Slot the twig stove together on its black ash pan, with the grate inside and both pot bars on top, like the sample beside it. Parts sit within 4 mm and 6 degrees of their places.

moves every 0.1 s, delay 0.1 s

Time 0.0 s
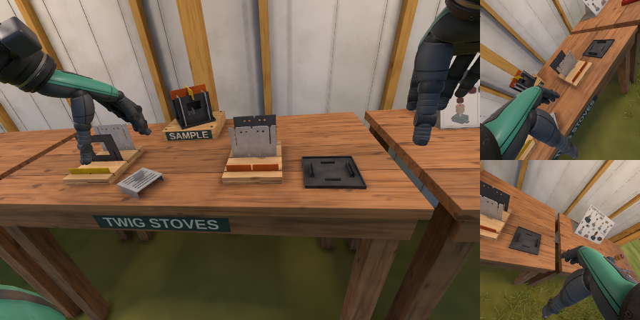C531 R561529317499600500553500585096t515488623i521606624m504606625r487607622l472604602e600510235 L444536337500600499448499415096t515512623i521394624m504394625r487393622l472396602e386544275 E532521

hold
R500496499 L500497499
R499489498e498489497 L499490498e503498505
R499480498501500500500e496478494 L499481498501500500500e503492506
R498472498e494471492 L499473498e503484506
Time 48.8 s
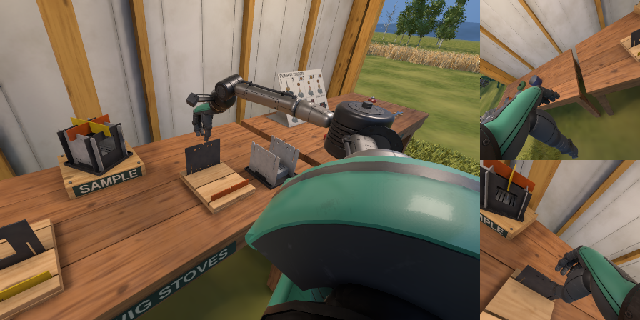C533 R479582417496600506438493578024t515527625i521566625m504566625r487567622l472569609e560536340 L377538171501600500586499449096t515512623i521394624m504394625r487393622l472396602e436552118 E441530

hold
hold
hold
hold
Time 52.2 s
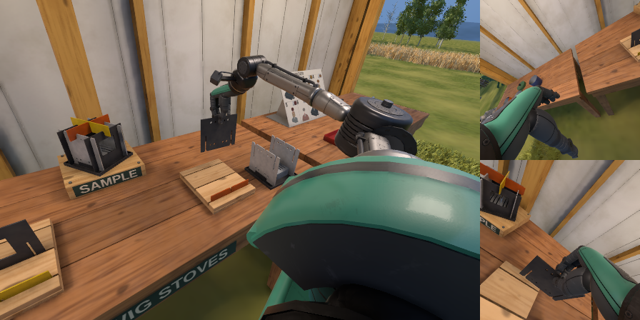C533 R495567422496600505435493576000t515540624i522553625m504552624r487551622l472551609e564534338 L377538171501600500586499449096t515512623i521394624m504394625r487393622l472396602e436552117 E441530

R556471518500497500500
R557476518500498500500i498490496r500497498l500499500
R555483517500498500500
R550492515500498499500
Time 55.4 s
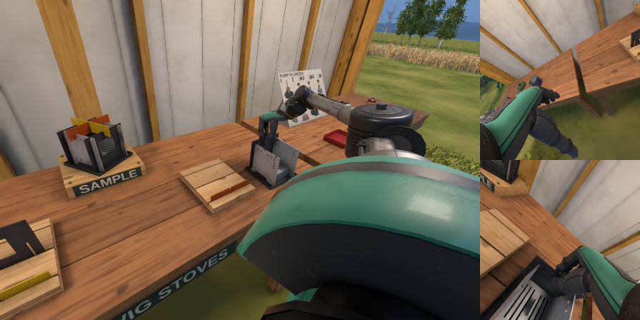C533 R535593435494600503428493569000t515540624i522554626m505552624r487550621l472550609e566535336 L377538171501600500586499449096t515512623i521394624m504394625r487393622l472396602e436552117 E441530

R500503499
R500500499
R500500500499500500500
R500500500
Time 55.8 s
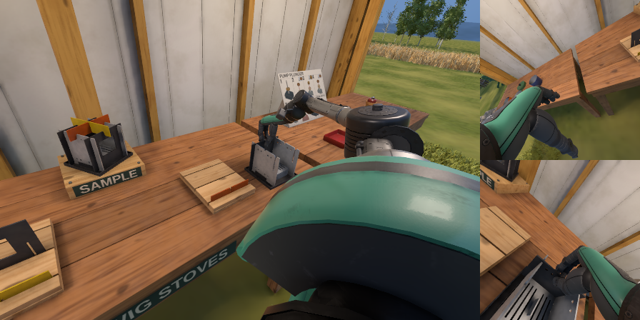C533 R535594435494600503428493569000t515540624i522554626m505552624r487550621l472550609e566536337 L377538171501600500586499449096t515512623i521394624m504394625r487393622l472396602e436552118 E441530

hold
R500501500t500513495i499492497m500498499r501499500
R500500500t500504499i500497499m500499500r500499500
R500499500t500499500i500501500m500501500r500501500l500501500
R500497500t500499500i500501500m500501500l500502500
R500493500t500499500i500502500m500502500r500502500l500503500
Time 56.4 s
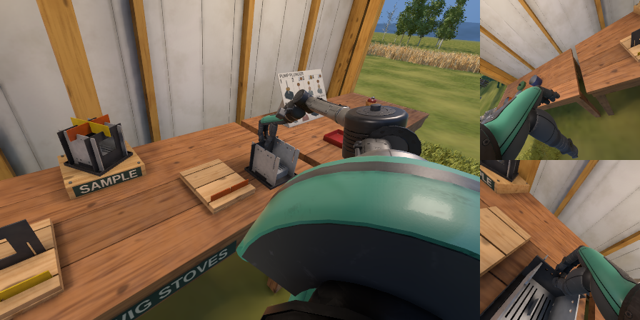C533 R535594435494600503428494569000t516539625i522555626m505553624r487550622l472550609e566536337 L377538171501600500586499449096t515512623i521394624m504394625r487393622l472396602e436552118 E441530

R500482500t500498500i500502500m500503500r500503500l500503500
R499474499t500495499i500507499m500506500r500508500l500506500
R493474494t500490500i499511500m500512501r500514500l499515500
R485480487i499509500m500509501l500510500
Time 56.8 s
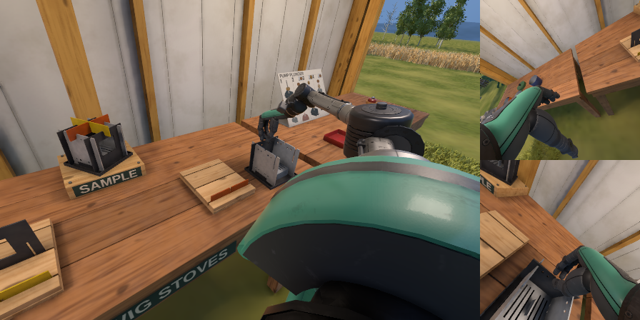C533 R535587435494600503428494569007t515536625i522558626m505557624r487555622l473554609e567535336 L377538171501600500586499449096t515512623i521394624m504394625r487393622l472396602e436552118 E441530

R471488475500501500500m499505501r500507500l500508500
R458493465l500505500
R450497458500501500500m500501500l500504500
R447499456500501500500e513493490
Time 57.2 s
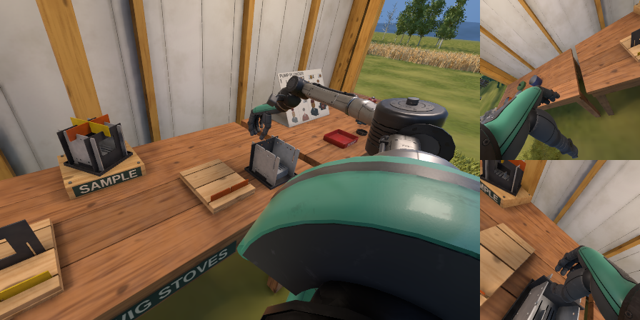C533 R524582426494600503429494570024t515528625i521567626m504566625r487566622l472567609e575530331 L377538171501600500586499449096t515512623i521394624m504394625r487393622l472396602e436552117 E441530

R446501456500501500500
R446500456
R447501456500501500500
R447500456
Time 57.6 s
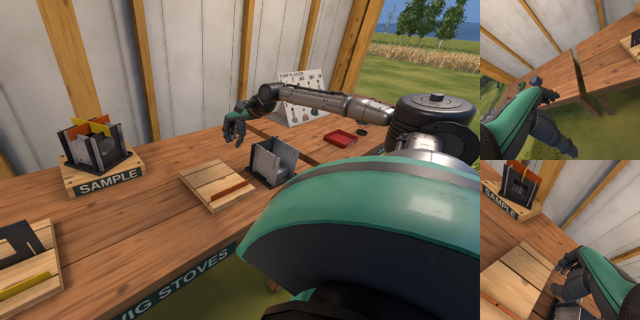C533 R503582408495600504430494571025t515527625i521567626m504566625r487566622l472569609e579527328 L377538171501600500586499449096t515512623i521394624m504394625r487393622l472396602e436552118 E441530

R446500456499501501500
R446500456499502501500
R447501456
R448500456500501500500
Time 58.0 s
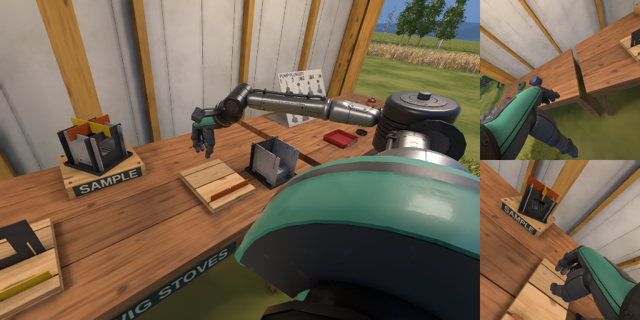C533 R480582390495600504431494572025t515527625i521567626m504566625r487566622l472569609e575528332 L377538171501600500586499449096t515512623i521394624m504394625r487393622l472396602e436552118 E441530

R448500457500501500500
R447500457500502500500
R447501457
R447500456500501500500e450522515
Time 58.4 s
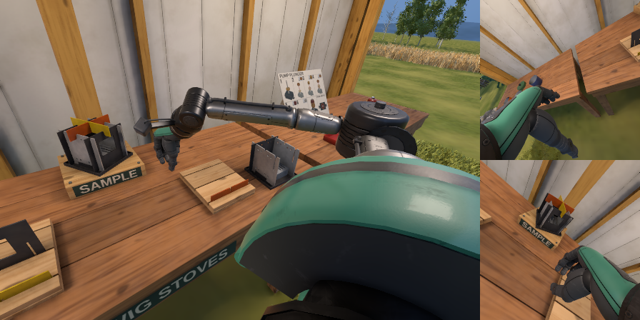C533 R459582372495600504433494574025t515527625i521567626m504566625r487566622l472569609e562536339 L377538171501600500586499449096t515512623i521394624m504394625r487393622l472396602e436552118 E441530

R447500456500501500500e446519512
R447499456
R448501457500501500500
R448500457500501500500
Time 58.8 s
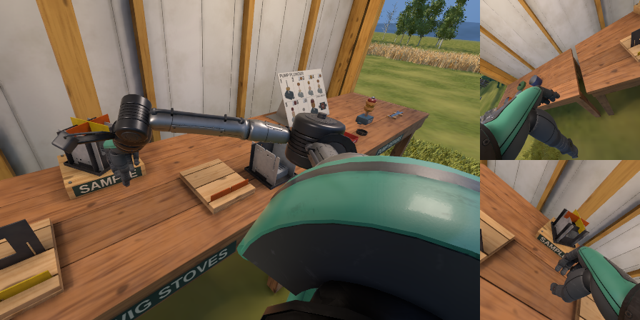C533 R437582354496600504434494575025t515527625i521567626m504566625r487566622l472569609e540545344 L377538171501600500586499449096t515512623i521394624m504394625r487393622l472396602e436551118 E441530

R448501456500502500500
R447500456
R447500456501501500500e437504480
R448500456501501500500e440499475
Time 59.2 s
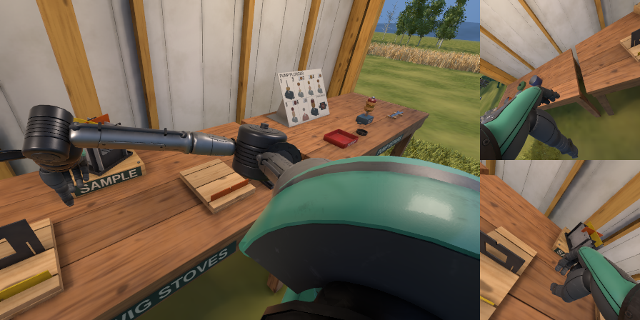C533 R415583336496600504436494576025t515527625i521567626m504566625r487566622l472569609e513551340 L377538171501600500586499449096t515512623i521394624m504394625r487393622l472396602e436551118 E441530

R451500458e444498471
R455500462500501500500e452498470
R467500472
R479500482
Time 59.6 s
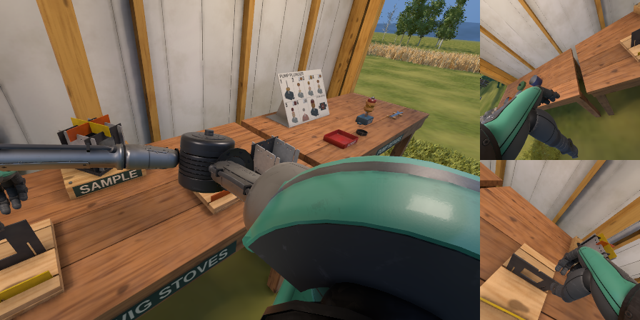C533 R394583319497600505437494577025t515527625i521567626m504566625r487566622l472569609e490550329 L377538171501600500586499449096t515512623i521394624m504394625r487393622l472396602e436552118 E441530

R491500493
R498500498
hold
hold
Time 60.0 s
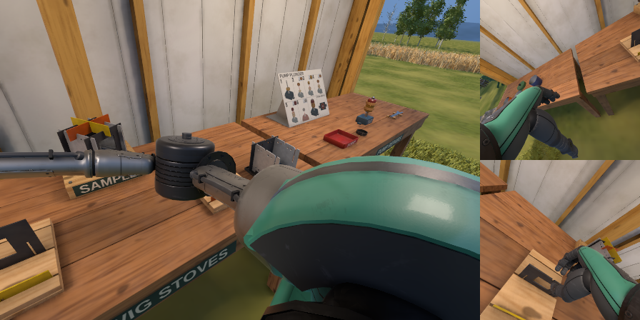C533 R388583315497600505437494577025t515527625i521567626m504566625r487566622l472569609e484550324 L377538171501600500586499449096t515512623i521394624m504394625r487393622l472396602e436551118 E441530

hold
hold
R500500501
hold
hold
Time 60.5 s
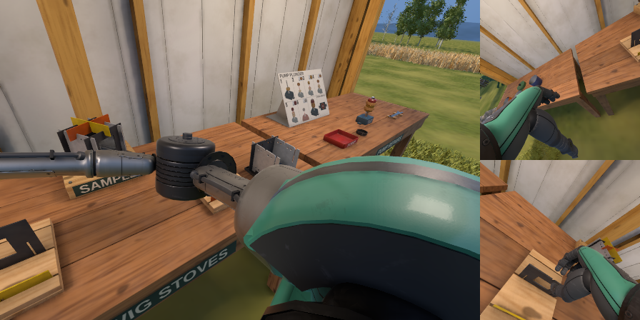C533 R388583315497600505437494577025t515527625i521567626m504566625r487566622l472569609e485550325 L377538171501600500586499449096t515512623i521394624m504394625r487393622l472396602e436551118 E441530

hold
R500508501t500507499i500493499m500496500r500495500l500495500
R500517502500501501500
R500522501i500494500m500496500r500495500l500495500
R500520500t500503500i500496500m500495500r500495500l500494500
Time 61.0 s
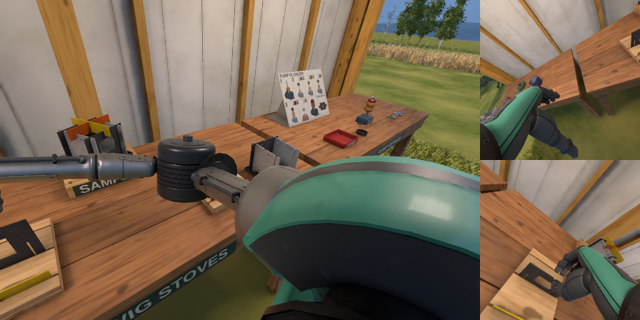C533 R388586315496600505437494578016t515532624i521561625m504563625r487563622l472565609e485551325 L377538171501600500586499449096t515512623i521394624m504394625r487393622l472396602e436551118 E441530

R500512500t499503500i500496500r500495500l500495500
Ri500495500m500495500r500495500l500494500
Rt500503500i500495500m500495500r500495500l500494500
Rt500503500i500495500m500495500r500495500l500494500
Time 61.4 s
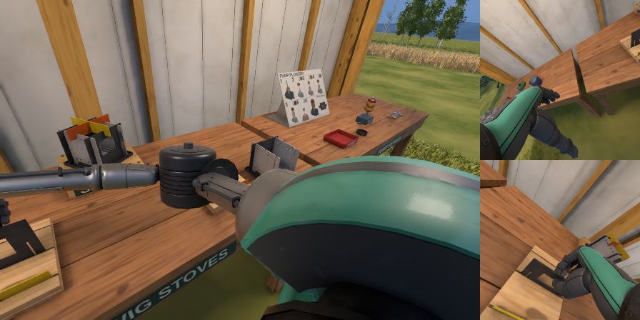C533 R388592315496600505438493578007t515536624i521556625m504558625r487557622l472559609e486554324 L377538171501600500586499449096t515512623i521394624m504394625r487393622l472396602e436551118 E441530

Rt500504500i500495500m500495500r501496500
Rt501500500i500499500m499500500r501496500l500497500
R500500500t501507498i499496498m500500499r500498499l500497500
Rt501514494i499493496m500498498r500497499
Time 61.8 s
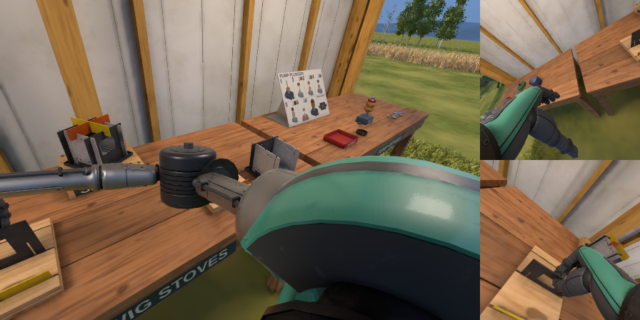C533 R388592315496600505438493578001t515537625i521553626m504553625r488552622l472553610e486554324 L377538171501600500586499449096t515512623i521394624m504394625r487393622l472396602e436551118 E441530

Rt502520492i499493496m500496498
R500499500t502518493
R500493500t502518493i500491496m500496499r501497499l501498499
R502485501r501496498l501497499
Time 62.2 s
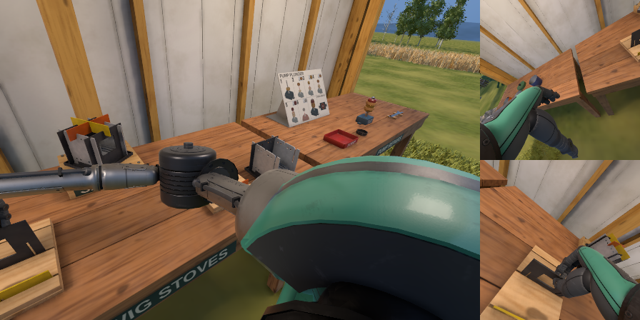C533 R388592315496600505437494578000t515539624i520552625m504552624r487552622l472551610e486554324 L377538171501600500586499449096t515512623i521394624m504394625r487393622l472396602e436551118 E441530

R505473503
R511463506501500500500l501498499e506483510
R519455511501499500500i498490496r500498499
R528454517
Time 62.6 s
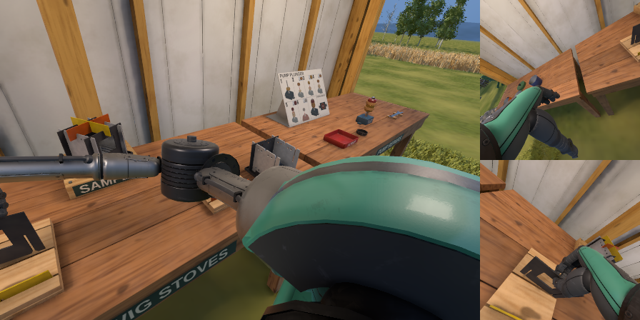C533 R390583317496600506437493578000t516539624i522552625m504552625r488550621l473549609e487550326 L377538171501600500586499449096t515512623i521394624m504394625r487393622l472396602e436551118 E441530

R538459524
R547465529500499500500
R554475533t500516494i499488495r500499500e551492527
R559483536e559493525
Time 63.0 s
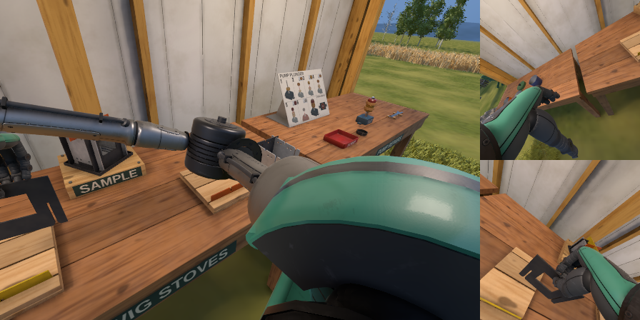C533 R405566325495600506436492577000t516540624i521553626m504552625r487550621l473549609e499545335 L377538171501600500586499449096t515512623i521394624m504394625r487393622l472396602e436551118 E441530

R561489537499499499500e565495520
R562493537e570495514
R561494537500499500500e572491507
R562495537500499500500e575487500
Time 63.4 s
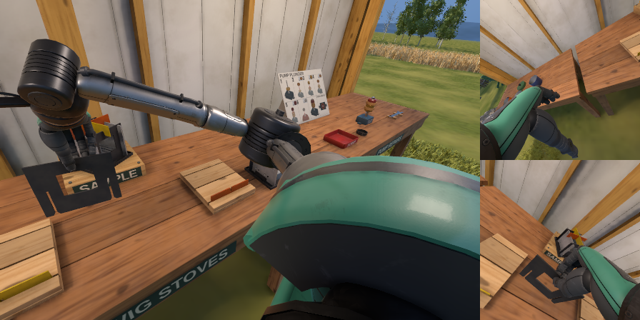C533 R429561340495600505435493576000t515540624i520553626m504552625r487550622l473549609e524543344 L377538171501600500586499449096t515512623i521394624m504394625r487393622l472396602e436552118 E441530

R562495537500499499500
R561495537500499499500
R561495537
R561494537500499500500
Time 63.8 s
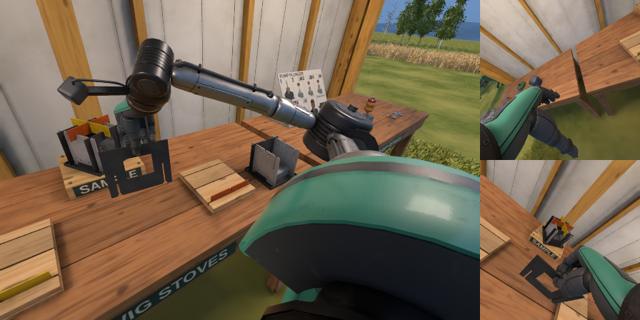C533 R454560355495600506434493575000t515540624i520553626m504552625r487550622l473549609e555536341 L377538171501600500586499449096t515512623i521394624m504394625r487393622l472396602e436552118 E441530

R561494537500499500500t500516494m501496497e557476465
R561494537500499499500e548482464
R561495538500499499500e539486465
R561495538e531490468
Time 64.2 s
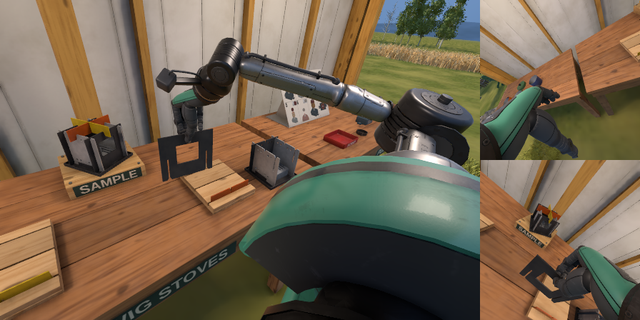C533 R479558371495600505433492574000t515540624i520553626m504552624r487550622l473549609e579526328 L377538171501600500586499449096t515512623i521394624m504394625r487393622l472396602e436552118 E441530

R561494538500499500500e525495472
R561495537e519499477
R561495537
R561495537500499499500
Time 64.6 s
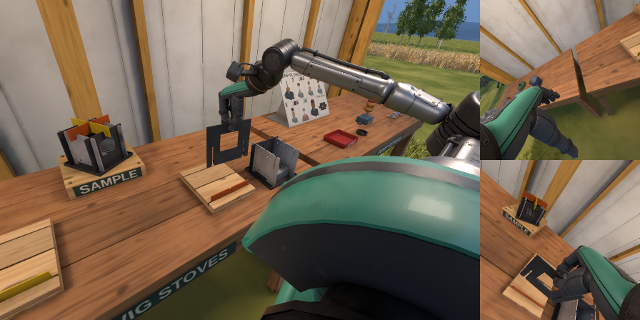C533 R505556386495600505432493573000t515540624i520553626m505552624r487550622l473549609e590524316 L377538171501600500586499449096t515512623i521394624m504394625r487393622l472396602e436552118 E441530

R561495537
R560496536
R556499534501499500500
R551503531
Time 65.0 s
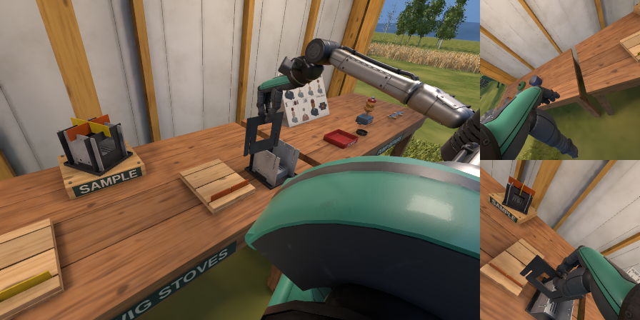C533 R533555403494600505431493572000t515540624i520553626m505552624r487550622l473549609e593526313 L377538171501600500586499449096t515512623i521394624m504394625r487393622l472396602e436552118 E441530

R542506526500499499500
R533507520500499499500t499516494m500496498
R522507513
R514506508
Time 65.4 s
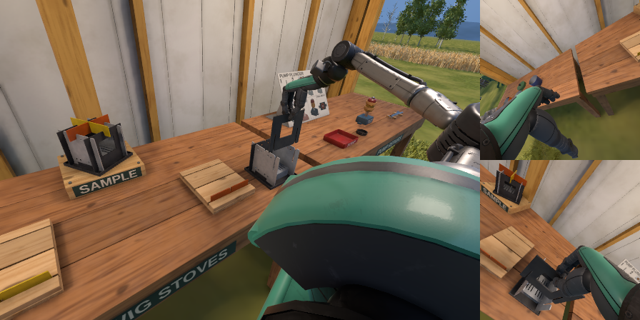C533 R548557412494600505430493571000t515540624i520553626m505552624r487550622l473549609e591527316 L377538171501600500586499449096t515512623i521394624m504394625r487393622l472396602e436552117 E441530

R506503503
hold
hold
hold
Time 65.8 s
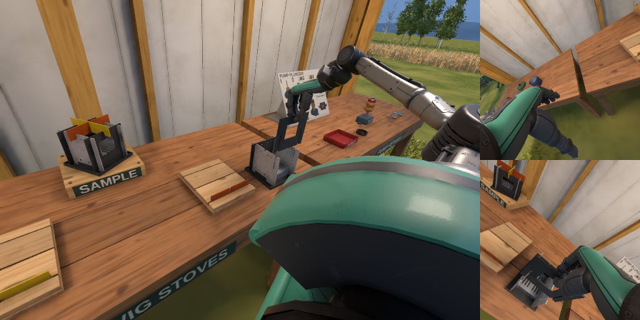C533 R552560414494600505430493571000t515540624i520553626m504552624r487550622l473549609e590528317 L377538171501600500586499449096t515512623i521394624m504394625r487393622l472396602e436552117 E441530

hold
R499501501500499499500
R498504501499498499500
R498508501
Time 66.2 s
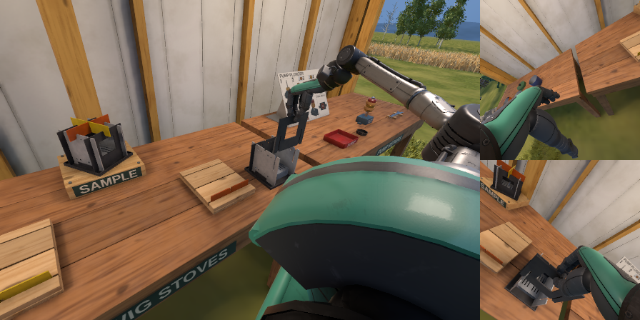C533 R552560414495600505429493571000t515540624i520553626m504552624r487550622l473549609e590528317 L377538171501600500586499449096t515512623i521394624m504394625r487393622l472396602e436552118 E441530

R499512500
R500521500
R500528499
R500532499
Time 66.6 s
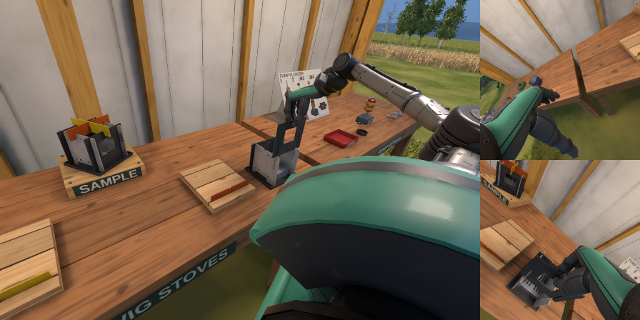C533 R552566415495600504429494570000t515540624i520553626m504552624r487550622l473549609e590529317 L377538171501600500586499449096t515512623i521394624m504394625r487393622l472396602e436552117 E441530

R500533499
R500534500
R500534500
R500533500
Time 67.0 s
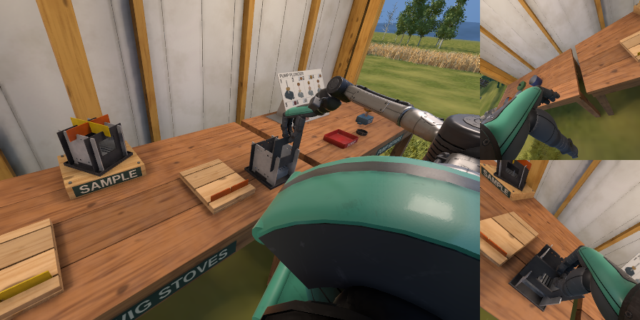C533 R552580415495600504429494570000t515539624i520553626m504552624r487550622l473549609e590531317 L377538171501600500586499449096t515512623i521394624m504394625r487393622l472396602e436552118 E441530

R500531499
R500523499
R500513500
R500504500
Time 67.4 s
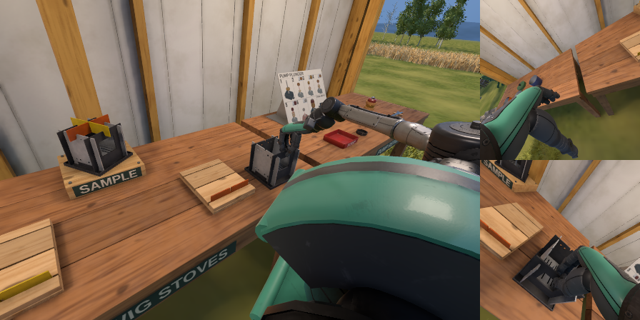C533 R552593415495600504429494570000t514539624i520553626m504552624r487550622l473549609e590534317 L377538171501600500586499449096t515512623i521394624m504394625r487393622l472396602e436552118 E441530

hold
hold
hold
Rt500508497i500494498m500498499r500499500
R500499500t499500500i500500501m500499500r500500501
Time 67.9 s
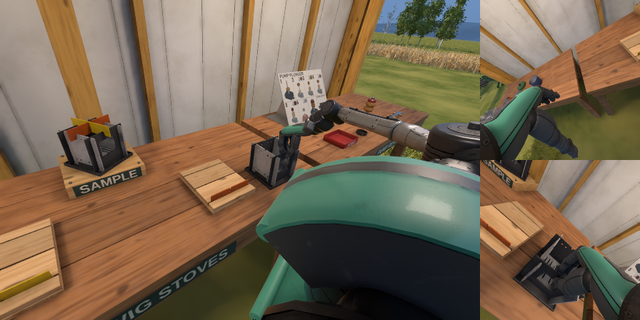C533 R552594415495600504429494570000t514539624i520553625m504552624r487550622l473549609e590534318 L377538171501600500586499449096t515512623i521394624m504394625r487393622l472396602e436552118 E441530

R500498500t500499500i500501500m500501500r500501500l500501500
R500495500t500499500i500501499m500502500r500502499l500502500
R500483500t500498500i500505500m500503500r500503499l500503500
R499471499t500498499i500505499m500503500r500504500l500503500
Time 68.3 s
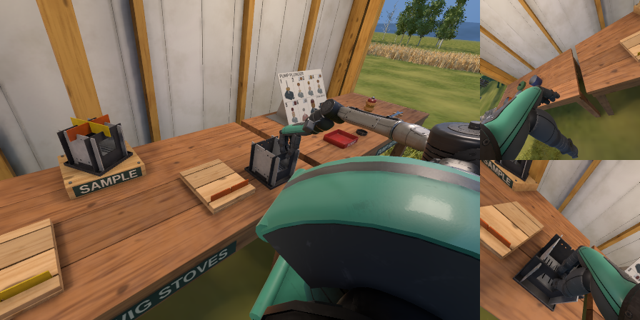C533 R552593415495600504429494570001t514537624i520553626m504553624r487551622l473550609e590534317 L377538171501600500586499449096t515512623i521394624m504394625r487393622l472396602e436552118 E441530

R496464496500501500500t500492500i500514499m500509501r500509500l499510500
R490465493t501492500i501511498m500511501r500513500l499514501
R479478487500502500500r500510500e506496491
R469493480500502500500i501503500r500506500l500509500e507495490
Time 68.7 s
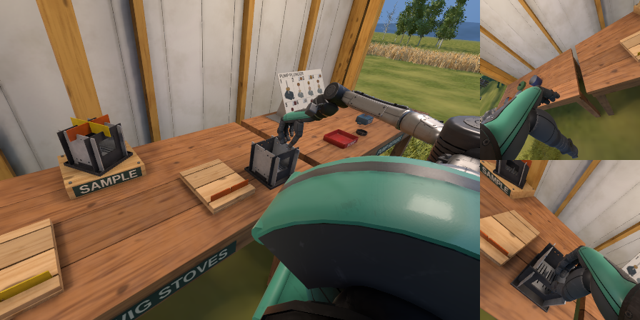C533 R550580414495600504429494570018t514530624i520564625m504562625r487561621l473560609e591531316 L377538171501600500586499449096t515512623i521394624m504394625r487393622l472396602e436552118 E441530

R460510474500502500500t500499500
R455522471500503500500
R452529469500503501500
R452530469500503501500
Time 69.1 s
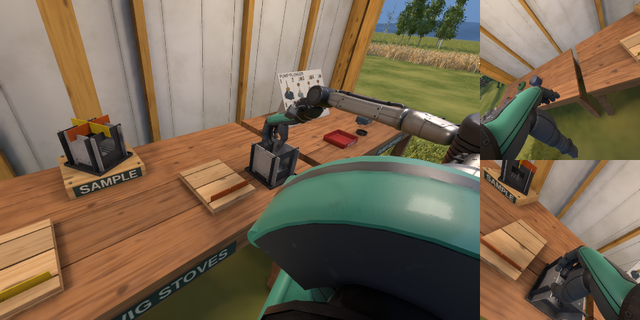C533 R534583404496600505432494573024t515528624i521566625m504566625r487566621l473569609e593528312 L377538171501600500586499449096t515512623i521394624m504394625r487393622l472396602e436552118 E441530

R453531469500503501500
R454531470499503500500e491497512
R456528471e489504515
R461524475500502501500
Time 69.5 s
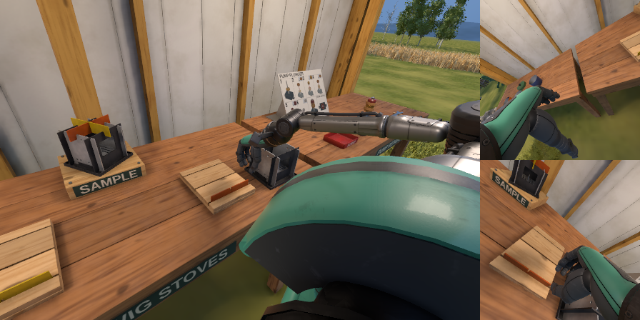C533 R515595391496600505435494576024t515528624i521566625m504566625r487567621l473569609e591524315 L377538171501600500586499449096t515512623i521394624m504394625r487393622l472396602e436552118 E441530

R472518482500502501500
R482511489
R492505495500501500500
hold
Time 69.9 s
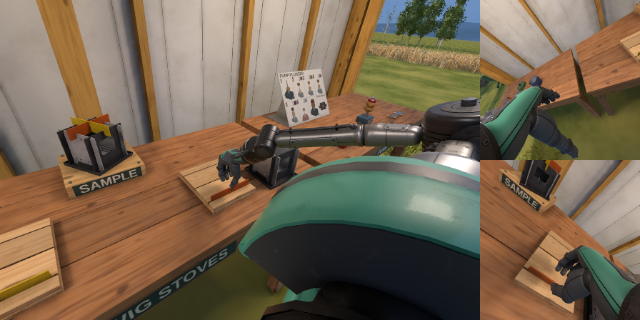C533 R503603383496600505437494577024t515527624i521566625m504566625r487567621l473569609e587526320 L377538171501600500586499449096t515512623i521394624m504394625r487393622l472396602e436551118 E441530

hold
hold
R500507500t500505500i500496500m500495500r500495500l500495500
R500514499
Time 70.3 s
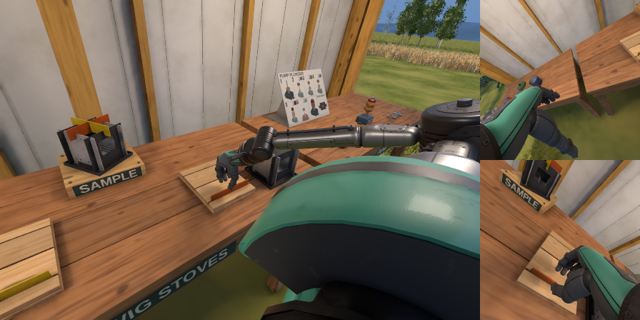C533 R502603383496600505437493578023t515528624i521566625m504566625r487566621l473569609e587527320 L377538171501600500586499449096t515512623i521394624m504394625r487393622l472396602e436551118 E441530

R501518499t500505500i500496500m500495500r500495500l500495500
R501516500t500504500i500496500m500495500r500495500l500495500
R500511500t500504500i500496500m500495500r500495500l500496500
Rt500504500i500496500m500495500r500495500l500495500
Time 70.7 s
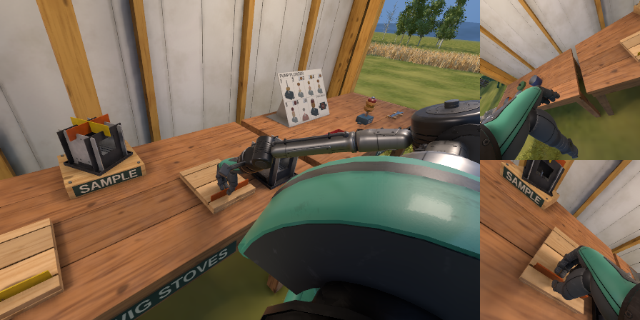C533 R502610383496600505437494578011t515534624i521561625m504559625r487559621l473562609e585528322 L377538171501600500586499449096t515512623i521394624m504394625r487393622l472396602e436551118 E441530

R500500500t500504500i500496500m500495500r500495500l500495500
Rt500504500i500496500m500495500r500495500l500495500
Rt500504500i500495500m500496500r500496500l500495500
Rt500499500i500495500m500500499
